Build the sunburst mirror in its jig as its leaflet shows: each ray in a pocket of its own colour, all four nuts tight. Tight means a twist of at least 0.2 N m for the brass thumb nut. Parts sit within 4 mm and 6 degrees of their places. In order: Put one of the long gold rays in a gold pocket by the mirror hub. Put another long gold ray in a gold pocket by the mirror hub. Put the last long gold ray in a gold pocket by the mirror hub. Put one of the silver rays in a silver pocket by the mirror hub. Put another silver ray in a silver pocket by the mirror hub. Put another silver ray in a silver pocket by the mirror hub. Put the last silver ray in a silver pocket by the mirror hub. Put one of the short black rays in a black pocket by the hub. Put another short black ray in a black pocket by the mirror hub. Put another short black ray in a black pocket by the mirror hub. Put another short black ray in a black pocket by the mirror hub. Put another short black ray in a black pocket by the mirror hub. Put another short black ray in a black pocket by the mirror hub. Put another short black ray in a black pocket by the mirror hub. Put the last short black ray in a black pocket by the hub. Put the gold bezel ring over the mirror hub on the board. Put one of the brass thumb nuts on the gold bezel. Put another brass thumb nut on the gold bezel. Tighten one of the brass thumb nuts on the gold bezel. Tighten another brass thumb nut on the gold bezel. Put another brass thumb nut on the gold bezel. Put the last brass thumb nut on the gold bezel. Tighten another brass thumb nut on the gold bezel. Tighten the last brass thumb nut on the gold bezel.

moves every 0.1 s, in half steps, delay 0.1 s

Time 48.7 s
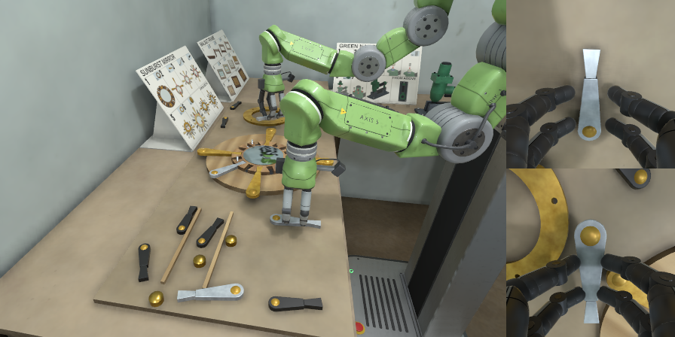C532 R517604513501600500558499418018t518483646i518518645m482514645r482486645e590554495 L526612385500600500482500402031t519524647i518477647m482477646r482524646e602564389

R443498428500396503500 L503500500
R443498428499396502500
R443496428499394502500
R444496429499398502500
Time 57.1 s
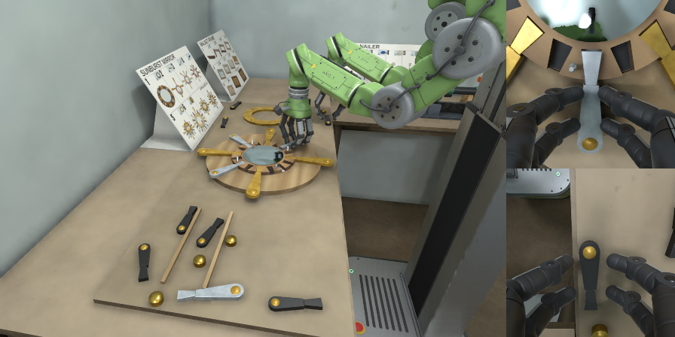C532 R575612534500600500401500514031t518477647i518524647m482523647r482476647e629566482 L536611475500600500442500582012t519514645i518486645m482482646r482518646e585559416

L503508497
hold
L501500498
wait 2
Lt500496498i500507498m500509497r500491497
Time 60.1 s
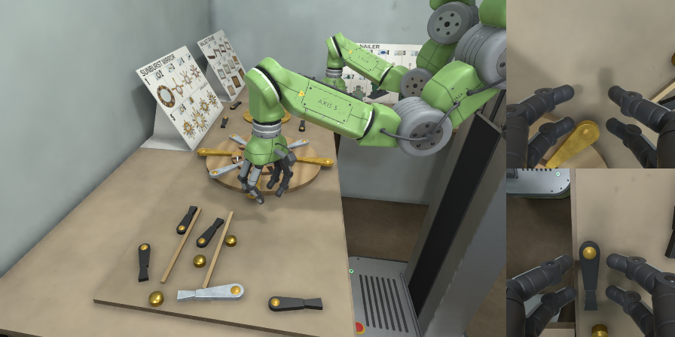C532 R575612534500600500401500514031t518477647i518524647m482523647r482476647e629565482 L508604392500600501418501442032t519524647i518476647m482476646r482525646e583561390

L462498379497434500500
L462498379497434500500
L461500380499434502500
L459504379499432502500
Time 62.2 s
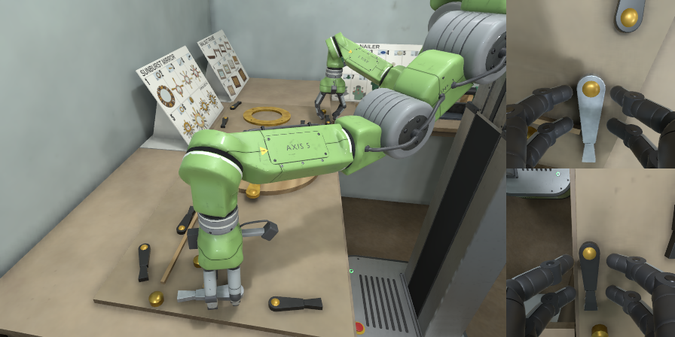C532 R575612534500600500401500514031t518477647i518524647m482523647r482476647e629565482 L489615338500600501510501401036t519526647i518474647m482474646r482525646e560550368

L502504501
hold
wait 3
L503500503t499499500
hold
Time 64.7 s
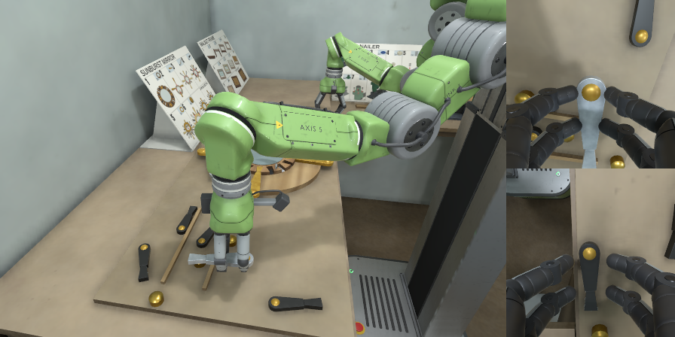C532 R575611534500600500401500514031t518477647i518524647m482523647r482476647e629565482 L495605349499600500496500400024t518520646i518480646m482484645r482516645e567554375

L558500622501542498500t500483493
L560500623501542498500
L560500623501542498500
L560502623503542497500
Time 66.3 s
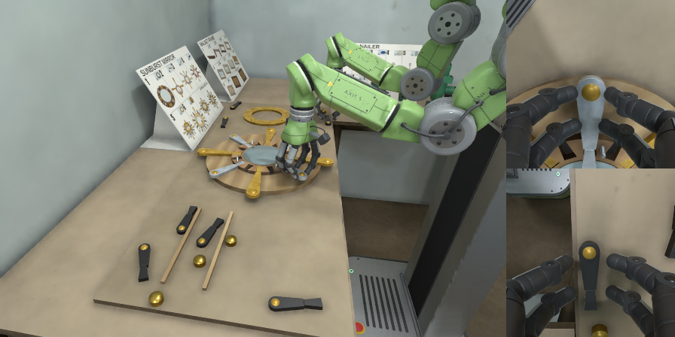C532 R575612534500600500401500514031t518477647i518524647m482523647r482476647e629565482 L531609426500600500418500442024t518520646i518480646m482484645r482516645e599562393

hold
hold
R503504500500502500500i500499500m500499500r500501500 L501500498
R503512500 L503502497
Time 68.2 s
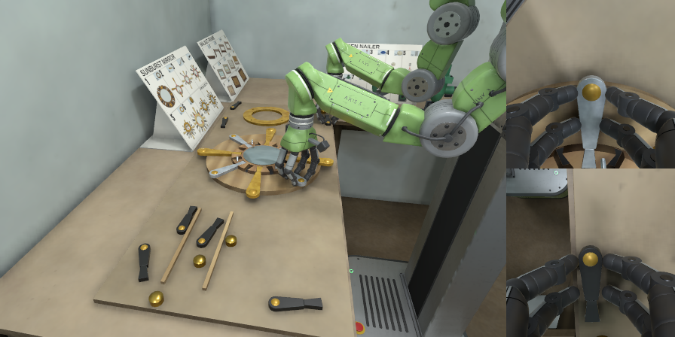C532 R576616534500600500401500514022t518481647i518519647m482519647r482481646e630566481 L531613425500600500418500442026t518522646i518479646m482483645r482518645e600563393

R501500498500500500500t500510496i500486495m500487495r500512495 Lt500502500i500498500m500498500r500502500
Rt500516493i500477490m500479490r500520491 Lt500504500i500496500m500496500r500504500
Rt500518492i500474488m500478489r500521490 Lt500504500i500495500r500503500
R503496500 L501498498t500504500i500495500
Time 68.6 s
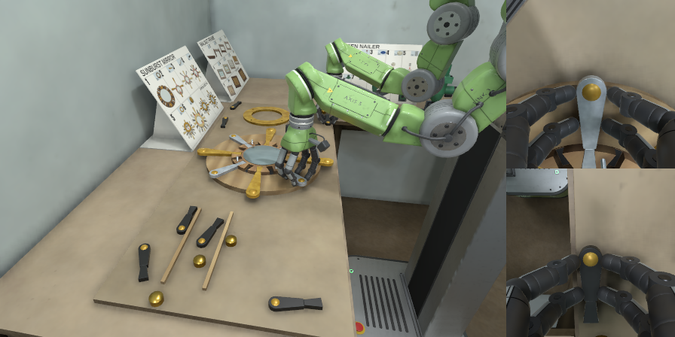C532 R576616534500600500401500514018t518483646i518518646m482514645r482486645e630566481 L531613426500600500419500442030t518524646i518477646m482480646r482520646e600563393

R501482498m500480490 L501484498
R500468497 L501468496t500501500i500499500m500498500r500502500
R496456486500496500500m500480491 L498456483500498500500t500499500m500497500r500503500
R490450468500490500500 L497456466500492500500m500497501r500503501
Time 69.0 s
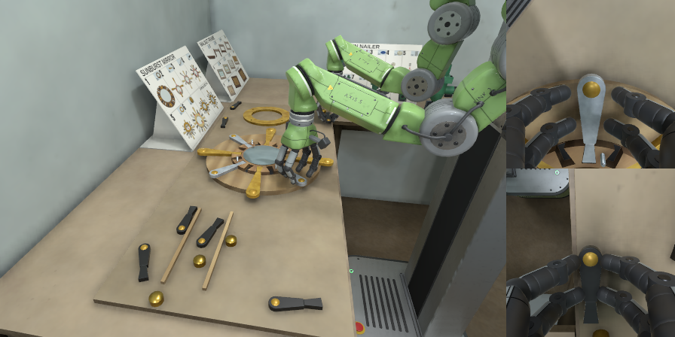C532 R575613534500600500401500514017t518484646i518517646m482513645r482486645e630565481 L531610425500600500419500442038t518527646i518473646m482477646r482522646e600562393

R480456445500482500500 L494472438500482500500i500501501r500503501
R472468423500474500500 L488490413500474500500m500498501
R463484403500468500500 L485498392500468500500
R457494391498462499500 L483500378498464499500
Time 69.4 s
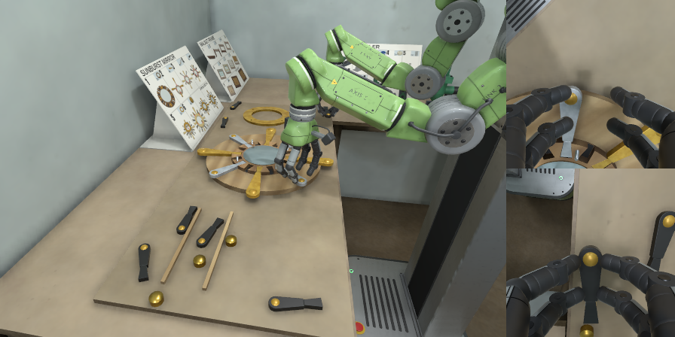C532 R571604524500600501400500502017t518484646i518517646m482513645r482486645e632564481 L530604414500600501426500433037t518526646i518473647m482474647r482526646e601561391

R454500385497460500500 L482500370497462500500
R455500384497460500500 L481500368497462500500
R455500384497460500500 L481498371497462500500
R454500385497460500500 L483498372497462500500
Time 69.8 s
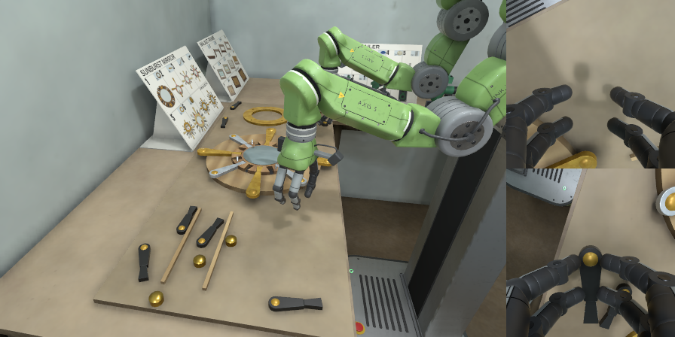C532 R562604501500600501403501474017t518484646i518517646m482513645r482486645e633564484 L525604387500600501447501415036t518526646i518474647m482474647r482526647e600560389

R453500384496460502500 L482498370497462500500e461502476
R454500382496460502500e470506502 L481502368497462500500e456504469
R454498382497458500500e439496489 L481506368497462500500
R453496384497458500500 L483512372497462500500
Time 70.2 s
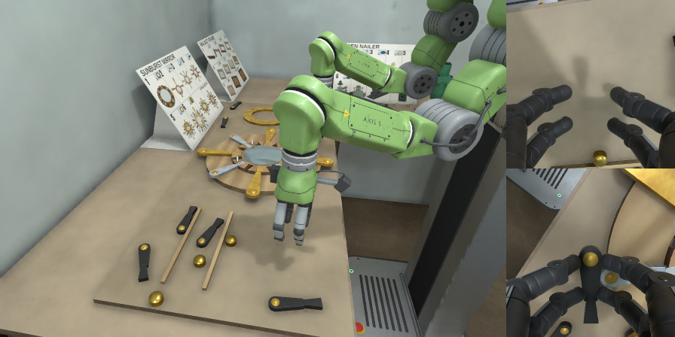C532 R552604477500600501415500448017t518484646i518517646m482513645r482486645e625564486 L521604361500600501471501404036t518526646i518474647m482474647r482526647e592560384

R453498384497460500500 L487524389497468500500
R457498388497462500500 L488530410497474500500
R463498403497466500500 L491528438496482502500
R469500421497472500500 L496518463496488502500
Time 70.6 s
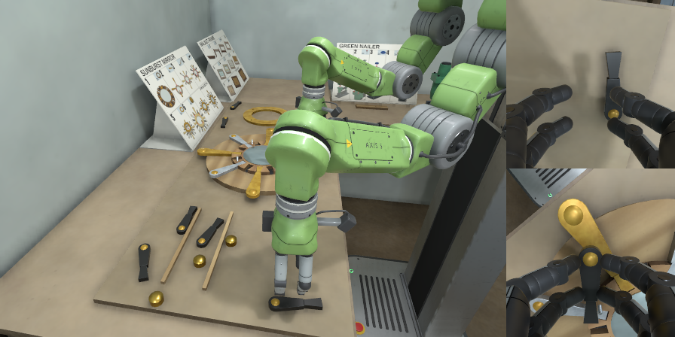C532 R542604452501600501433501426017t518484646i518517646m482513645r482486645e610563480 L518609337501600501495501400036t518526646i518474647m482474647r482526647e583559375

R479512447497480503500 L500508484
R487524469497488503500 L501500498499498502500
R494526488497494500500 L502498504
R500518497
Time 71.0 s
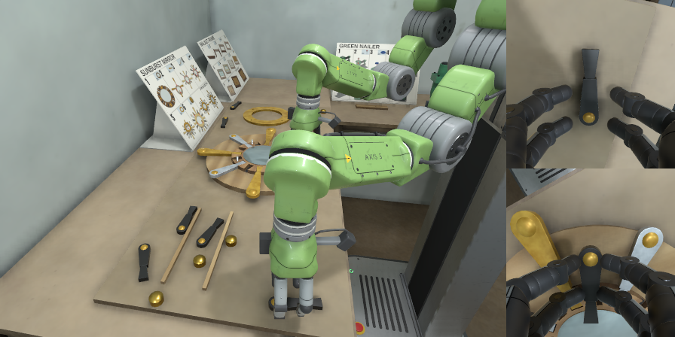C532 R537606440500600501446501416017t518484646i518517646m482513645r482486645e603562475 L517612332500600500500500400036t518526646i518474647m482474647r482526647e582559373

R502508501
R502504501
Rt500518492i500474488m500481492r500519492
hold
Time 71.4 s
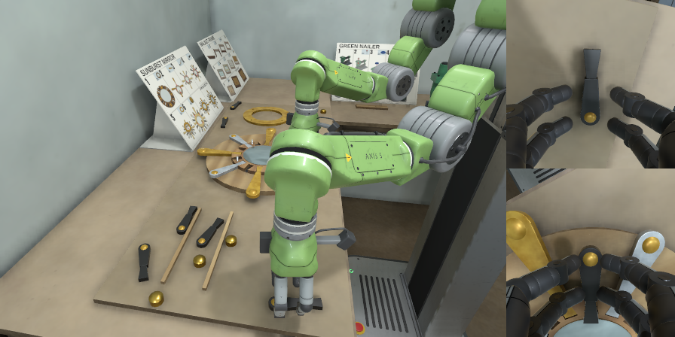C532 R536609439500600500446500416017t518484646i518517646m482513645r482486645e603563475 L517612332500600500500500400036t518526646i518474647m482474647r482526647e582559373

hold
hold
R502498504
R503498505
hold
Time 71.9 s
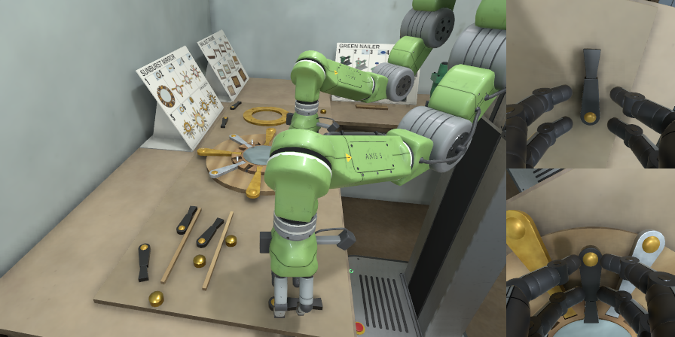C532 R536609439500600500446500416017t518484646i518517646m482513645r482486645e603563475 L517612332500600500500500400036t518526646i518474647m482474647r482526647e582559373

hold
hold
R502502501500498500500 L502500501t500499501i500501500m500501500
R502504501500496500500 L502502501t500496499i500508498m500508498r500493498
R502506501500496500500 L503508503t500499500i500503500m500502500r500498500
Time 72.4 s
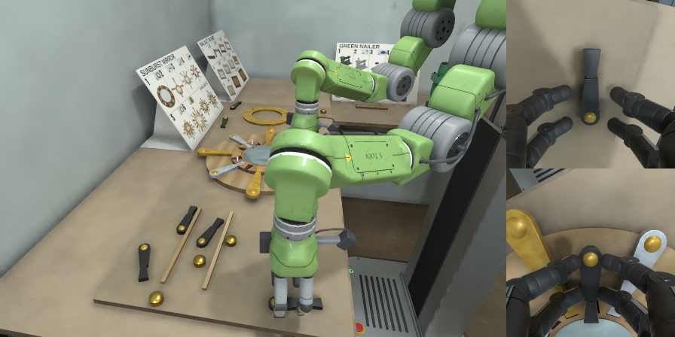C532 R537609439500600500447500415017t518484646i518517646m482513645r482486645e603563475 L517612332500600500500500400036t518526646i518474647m482474647r482526647e582559373

R502508501 L503512503t500497499i500505499m500504499r500496499
R502510501 L502514501t500490497i500513496m500512496r500488496
R502512501 L502512501t500499500i500502500m500502500r500498500
R502510501 L502510501t500495499i500508498m500508498r500491498
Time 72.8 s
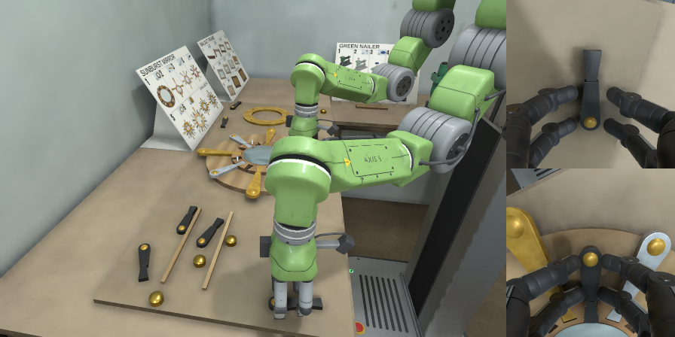C532 R536611439500600500448500414017t518484646i518517646m482513645r482486645e603563475 L517614332500600500500500400022t518520645i518482645m482481645r482519645e582560373

R502506501 L503506503t500505502i500492502m500492503r500507503
R502502501 Lm500492503r500508503
Li500492502m500491503r500509503
Lm500497501r500503501
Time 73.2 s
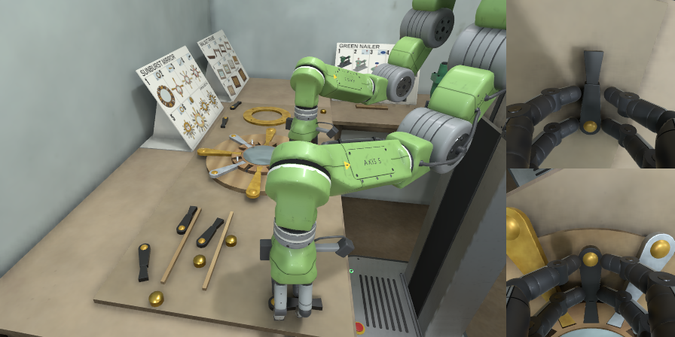C532 R536613439500600500448500414017t518484646i518517646m482513645r482486645e603563475 L517616332500600500500500400025t518522646i518481646m482479646r482521646e582560373

Lm500499500
Rt500514494i500480491m500485494r500514494 Lt500498500i500503500m500503500r500497500
Rt500505498i500493497m500495498r500505498 Lt500496500i500505500m500506500r500494500
R502500501499498502500t500499500i500501500m500501500r500499500 Lt500496500i500505500
Rt500499500i500501500m500501500r500499500 Lt500496500i500505500m500506499r500494499
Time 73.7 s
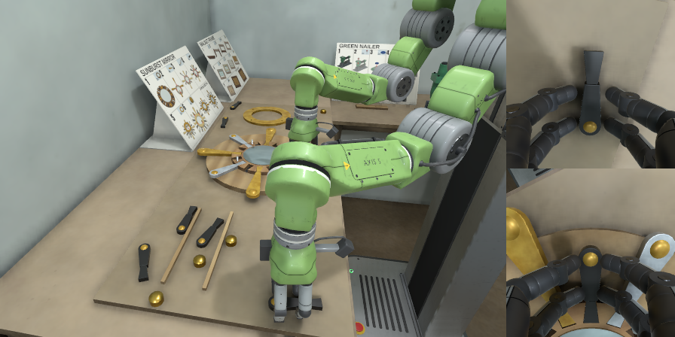C532 R536613439501600500448500414018t518483646i518518646m482514645r482486645e603563475 L517616332500600500500500400025t518521646i518480647m482479647r482521647e582560373

R503502503t500498500i500501500m500501500r500499500 L502500501498498499500t500496500
Rt500497500i500502500m500502500r500498500 Lt500497499i500506498m500508498r500492498
R503498503t500495500i500504500m500506500r500495500 L502498501500500500500t500492497i500514494m500516494r500484494
R502486501t500494501i500505501m500507501r500494501 Lt500486493i500522489m500525488r500475488
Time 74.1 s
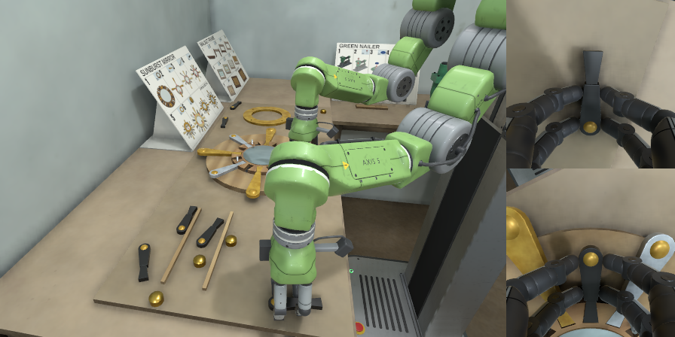C532 R536613439500600499449499414022t518481646i518520646m482516646r482484645e604564475 L517616332500600500501500400015t518516646i518485646m482482647r482518647e582560373

R503470503502502501500 L502496501t500485493m500527487r500474487
R505456517502508501500t500499500i500501500r500497501 L502482501m500526488
R507454536500516500500 L502466504t500487494
R511468563498526499500m500501500 L502452517500494500500
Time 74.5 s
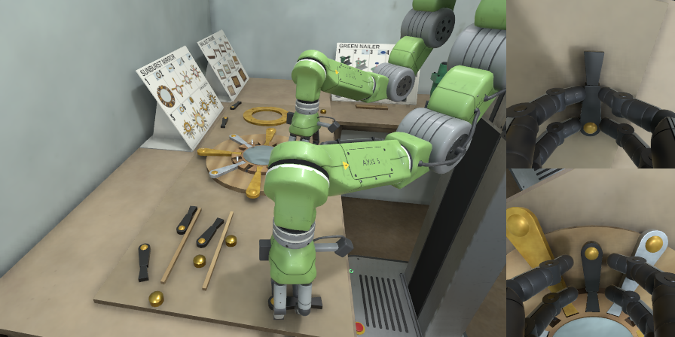C532 R537608441499600500447500415032t518476647i518524647m482522647r482478646e604563476 L517615332500600500501500400011t518514645i518487645m482483646r482517646e582560373

R513488588500536500500r500499500 L502450535500482500500
R517498612501546498500 L501456562500466500500
R519500626501554498500 L502468587500454500500
R519500632501556498500 L501482609500442500500
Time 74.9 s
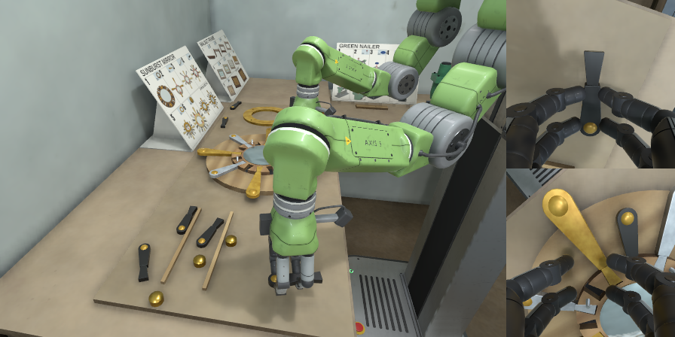C532 R539603457500600499428499431031t518477646i518523646m482523647r482477646e609563481 L517606339500600500514500401011t518514645i518487645m482483646r482517646e583558376

R521502633503556500500 L501494622501432498500
R521500633503556500500 L501500629503428500500
R521502633503558500500e512500507 L501502629503428500500e523498532
R518506633503558500500e507500511 L501502629503428500500
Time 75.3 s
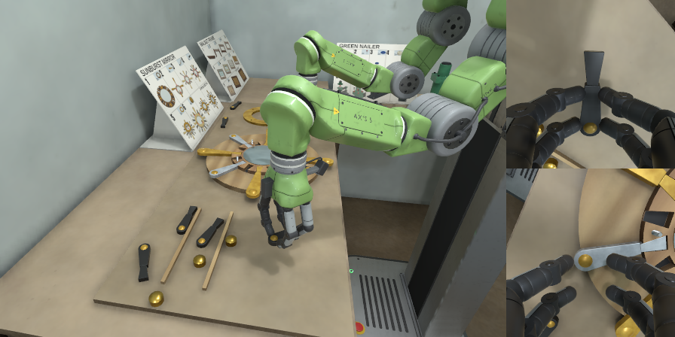C532 R543604485500600499406500465031t518477646i518523646m482523647r482477646e617564486 L517603363500600499556499417011t518514645i518487645m482483646r482517646e589557384

R519514629503556500500 L499500631503428500500
R516526614502548501500 L499500631502428501500
R514534594503540500500 L502502631502428501500
R509530564503528500500 L502500631503428500500
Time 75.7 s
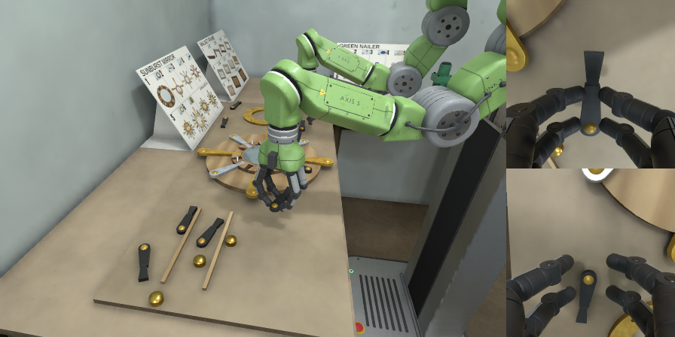C532 R547607511500600499400500503031t518477646i518523646m482523647r482477646e617565489 L517604390500600499590500456011t518514645i518487645m482483646r482517646e592555389

R507520539503516500500 L500500627503430500500
R503510518 L500500611503438500500e480488525
R503504505502502501500 L501502591502448501500e481494523
L501512562502464501500e486500517
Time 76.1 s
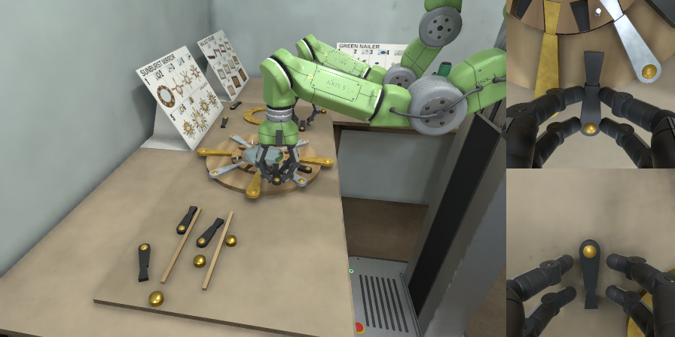C532 R548611521500600500401500517031t518477646i518523646m482523647r482477646e617566490 L517604416500600499600500503011t518514645i518487645m482483646r482517646e590551394

L500524538503478500500
L502526517503490500500
L502518504
R501498498 L503508500
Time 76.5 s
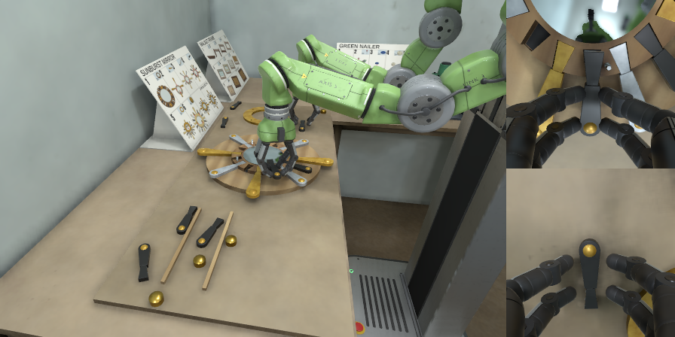C532 R548612521499600500402499517031t518477646i518523646m482523647r482477646e617567490 L517608426501600499598499522011t518514645i518487645m482483646r482517646e588552397

hold
hold
L501500498
hold
Li500519492r500474488
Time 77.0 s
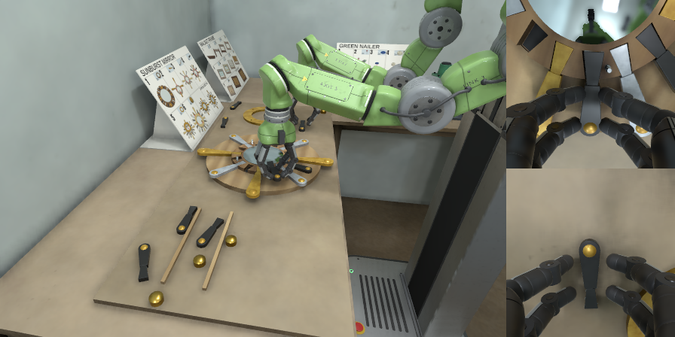C532 R548612521499600500402499517031t518477646i518523646m482523647r482477646e617567490 L517609426500600500598500522011t518514645i518487645m482483646r482517646e588552397

R500498497
L501500496
hold
hold
hold
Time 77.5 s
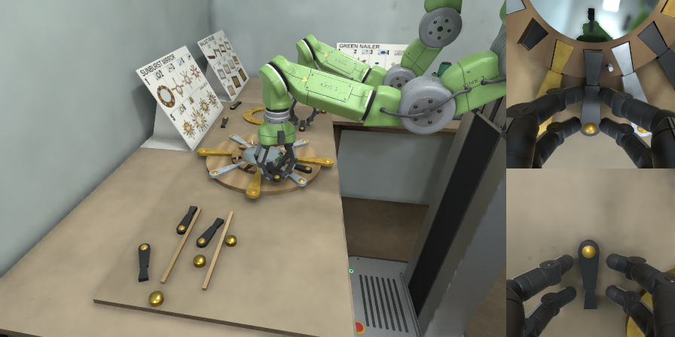C532 R548611520500600500402499517031t518477646i518523646m482523647r482477646e617567490 L516609425500600500598500522011t518514645i518487645m482483646r482517646e588552397

R503506497t500502499i500497499m500496499r500503499 L502500501500498500500
R503512497t500506499i500492498m500491498r500508498 L502502501500496500500
R504518498501502498500t500501500i500498500m500497500r500502500 L503504500
R504520498t500498501i500502501m500503501r500498501 L501508498
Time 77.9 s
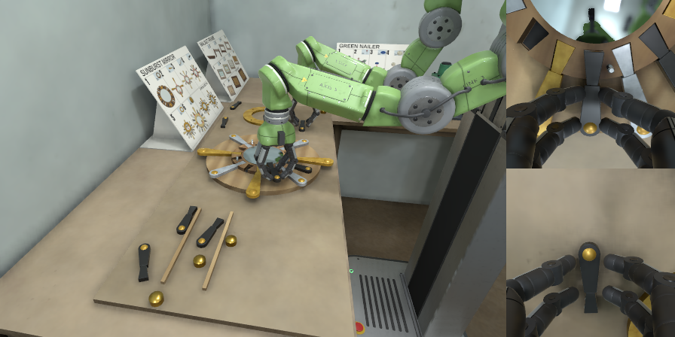C532 R548613520500600500402500517022t518480646i518519645m482518645r482481645e617567489 L517610425500600500597500524011t518514645i518487645m482483646r482517646e588552397

R501514498 L501510498
R501508498r500497501 L501510498
L503510500
R503500500 L503508500
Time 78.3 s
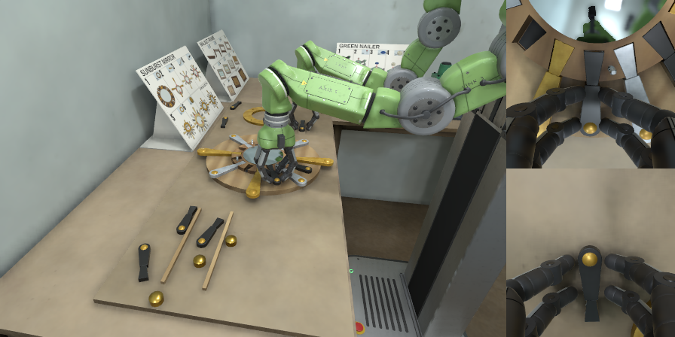C532 R548616520500600501402500518028t518477647i518522646m482522647r482478647e618567489 L517612425500600500597500524011t518514645i518487645m482483646r482517646e588553397

hold
Ri500501500
Rm500501500
hold
Rt500503500i500498500m500498500r500503500 Lt500491496i500514494m500520491r500480491
Rt500505500i500496500m500495500r500505500 Lt500497499i500505499m500507498r500493498
R501500498500498500500t500505500 L501498498500498500500t500501500i500499500m500499500r500501500
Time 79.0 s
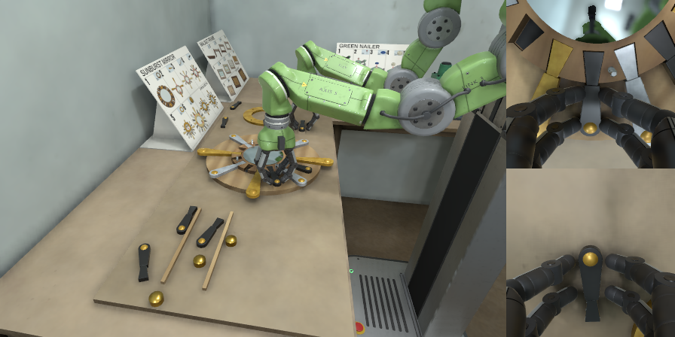C532 R548616520500600501402500518026t518479647i518522646m482522647r482479647e618567489 L517613425500600500597500524011t518515645i518487645m482483646r482517646e588553397

Rt500505500i500496500m500495500r500505500 Lt500501500i500499500m500499500r500501500
Ri500496500m500496500 L501500498500498500500t500501500i500498500m500499500r500501500
Rt500506498i500491497m500492497r500508497 Lt500502500i500498500m500498500r500502500
Rt500513494i500481492m500483492r500517492 L500496500t500504500i500496500m500496500r500503500
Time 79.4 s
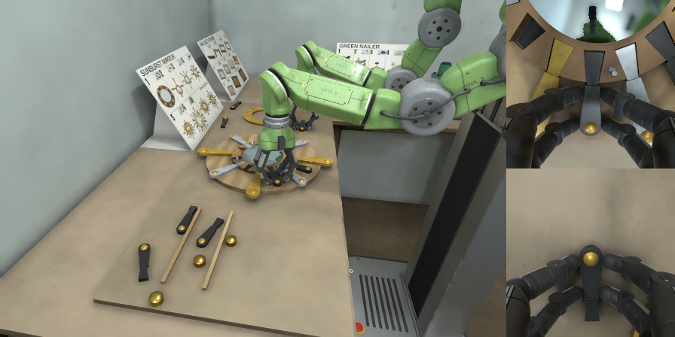C532 R548616520500600500401500517020t518483647i518519647m482516647r482484647e618567489 L517613425500600500597500525016t518517645i518485646m482481646r482519647e588553397

Rt500517492i500476489m500478489r500522489 L502484501500502500500i500497500m500496500r500504500
R500496500t500518492i500475489 L501468498i500495500m500497500
R502484501t500517492 L503456484502498501500t500502501r500501500
R503468497500498500500 L502450468500490500500t500502501i500496501
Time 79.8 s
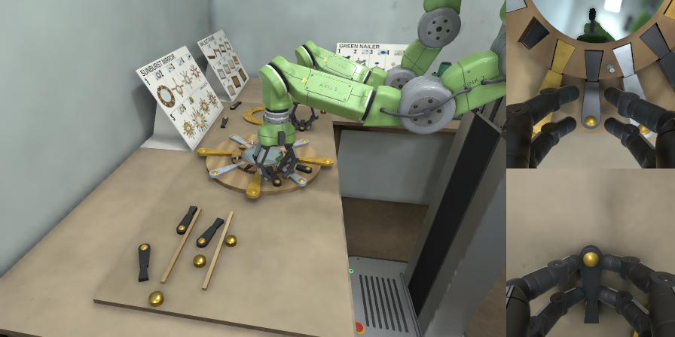C532 R548616520500600500402500517017t518484646i518518646m482514645r482487645e618567489 L516608425500600500597500524024t518521645i518480646m482477646r482523647e588552397

R501454483500486500500 L503464446500484500500
R497448466500468500500 L503484423500478500500t500501500
R494456441500442500500 L503496402500472500500i500499500
R492468418498422499500 L502498390500466500500e515506479
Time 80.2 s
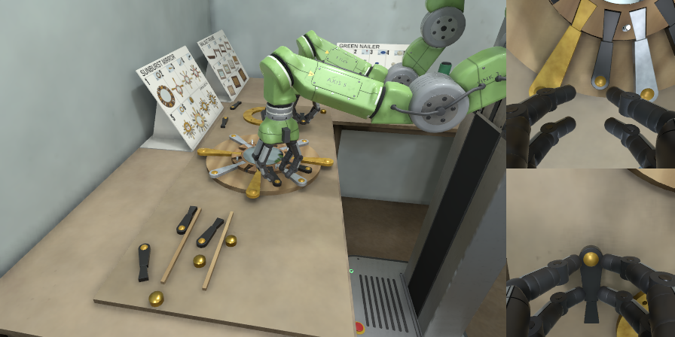C532 R548607516500600501400500501017t518484646i518518646m482514645r482487645e617566489 L517602412500600500593500537029t518523646i518477647m482477647r482523647e591550394

R489484406498408499500 L502500386498464499500e511510480
R487494399500400500500 L504500384498466499500t501501500
R488502397500398500500 L504500384497466500500
R490500399497398500500 L504500387497466500500
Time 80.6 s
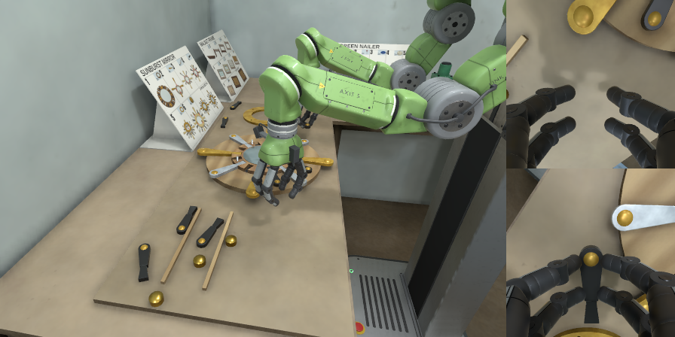C532 R545604495500600501422501438017t518484646i518518646m482514645r482487645e618563487 L517602388500600501581499559030t518523646i518477647m482477647r482523647e593551389

R490500399497398500500 L503500402497470500500
R488498400497400500500 L502498419497476500500
R488498407497408500500 L501498444497484500500
R490502420497418500500 L501498467499490502500
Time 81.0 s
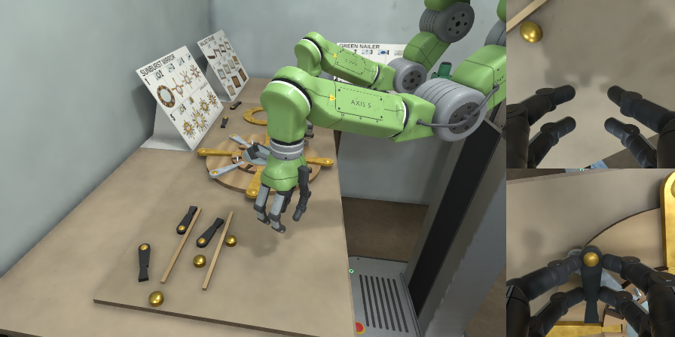C532 R542604474500600501483501401017t518484646i518518646m482514645r482487645e616562485 L517602369500600500568500574031t519524646i518477647m482477647r482523647e592550386

R495514442497440500500 L503500487
R498524465497462500500
R500524484
R500518497499496502500
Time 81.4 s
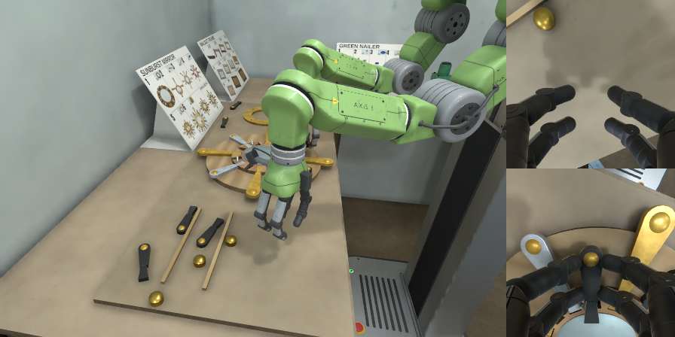C532 R541607463501600500522500402017t518484646i518518646m482514645r482487645e613561483 L517603366500600500565500576031t519524646i518477647m482477647r482523647e591550385

R502508501i500475488m500480491r500520491 L502498501
hold
R502500501
hold
hold
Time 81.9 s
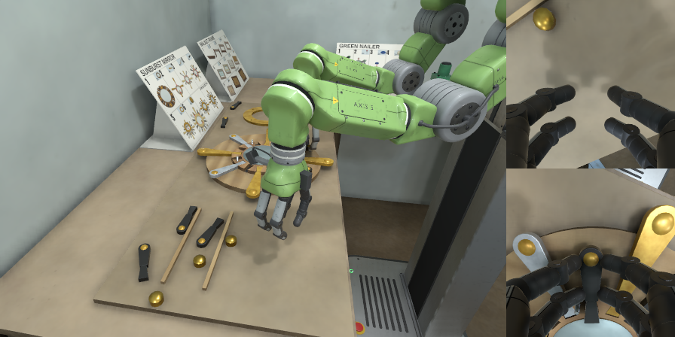C532 R541609463500600500522500402017t518484646i518518646m482514645r482487645e614562483 L517602366500600500566500576031t519524646i518477647m482477647r482523647e591550385

hold
R503498503 L503498503
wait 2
L502498501
R502500501
hold
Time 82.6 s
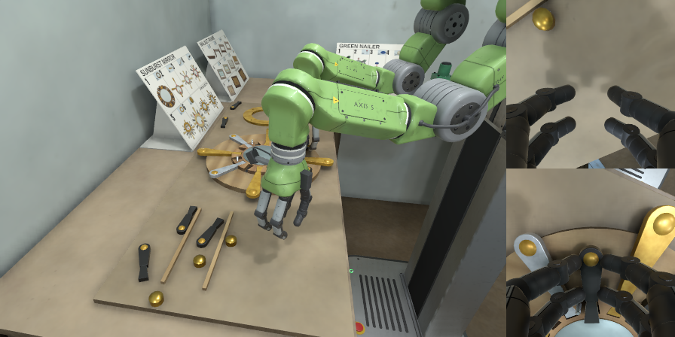C532 R541609463500600500522500402017t518484646i518518646m482514645r482487645e614562484 L517602366500600500566500576031t519524646i518477647m482477647r482523647e591550385

R502500501500498500500
R502500501500496500500
R502504501
R502508501
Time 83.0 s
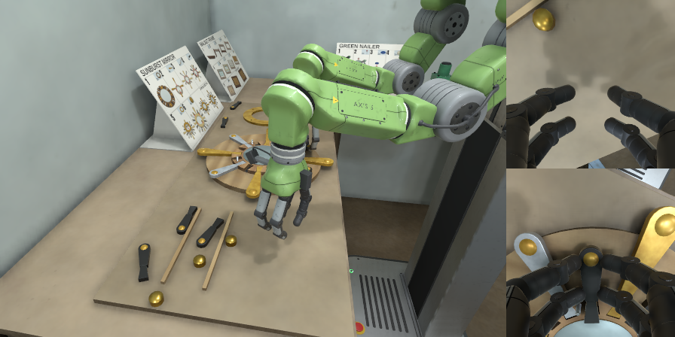C532 R541610464500600500523500403017t518484646i518518646m482514645r482487645e614562483 L517602366500600500566500576031t519524646i518477647m482477647r482523647e591550385

R503510500
R503512500t500517492i500474488m500480492r500519492
R502512501
R502508501
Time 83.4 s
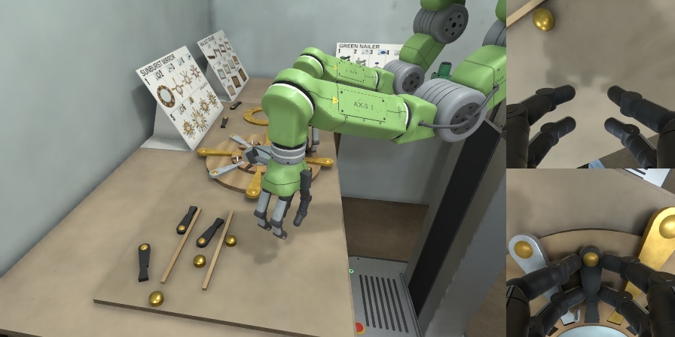C532 R541612463500600500523500403017t518484646i518518646m482514645r482487645e614563484 L517602366500600500566500576031t519524646i518477647m482477647r482523647e591550385

R502504501
hold
hold
R502500501500498500500t500509496i500486495m500490496r500510496 L494504495500514500500
Rt500500501i500499500m500499500r500501500 L484508485500532500500
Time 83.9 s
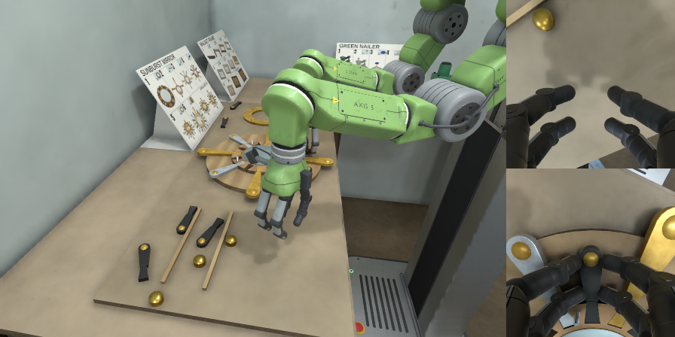C532 R541613463500600500523500403017t518484646i518518646m482514645r482487645e614563484 L517602366500600500566500576031t519524646i518477647m482477647r482523647e591550385

Rt500499500i500501500m500501500r500499500 L469506472500556500500
R502502501500498500500t500499500i500501500m500501500r500499500 L458502460500576500500
R502502501t500498500i500501500m500502500r500498500 L450498454500590500500
R502498501500502500500t500497500i500502500m500502500r500498500e500498500 L448498453499596502500e440504472
